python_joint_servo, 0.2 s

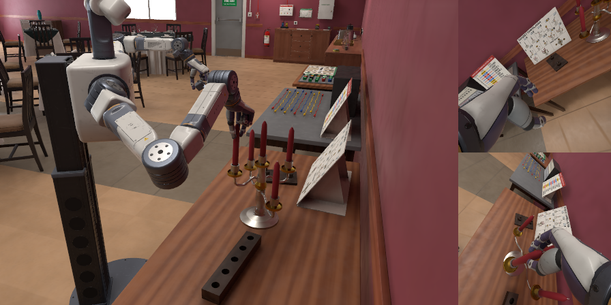R joints 56 60 -37 123 82 -81 9, 474 -208 354, 0 0 -100, 71 71 0, 12, tips 15 33 125, 24 61 125, 5 60 125, -10 43 55, -22 42 51. L joints 39 105 -32 120 106 -54 -4, 429 400 373, 0 0 -100, -91 42 0, 55, tips 15 -12 125, 24 -82 125, 6 -82 126, -10 -40 66, -21 -39 59. Torso joints 720. Base. Camera 223 -1291 769, 19 90 -40, 98 -20 2
right.servo_j([0.982, 1.044, -0.653, 2.142, 1.425, -1.413, 0.154])
right.gripper.move(0.012)
right.move_thumb(0.015, 0.033, 0.125)
right.move_index(0.024, 0.061, 0.125)
right.move_middle(0.005, 0.060, 0.125)
right.move_ring(-0.010, 0.043, 0.055)
right.move_little(-0.022, 0.042, 0.051)
left.servo_j([0.673, 1.825, -0.558, 2.092, 1.853, -0.940, -0.078])
left.gripper.move(0.055)
left.move_thumb(0.015, -0.012, 0.125)
left.move_index(0.024, -0.082, 0.125)
left.move_middle(0.006, -0.082, 0.126)
left.move_ring(-0.010, -0.040, 0.066)
left.move_little(-0.021, -0.039, 0.059)
torso.move(0.720)
base.move(0.000, 0.000, 0.000)

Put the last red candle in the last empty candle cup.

right.servo_j([0.968, 1.048, -0.655, 2.145, 1.416, -1.400, 0.151])
right.gripper.move(0.000)
right.move_thumb(0.015, 0.046, 0.121)
right.move_index(0.023, 0.057, 0.124)
right.move_middle(0.005, 0.053, 0.121)
right.move_ring(-0.010, 0.044, 0.055)
left.move_little(-0.022, -0.039, 0.059)
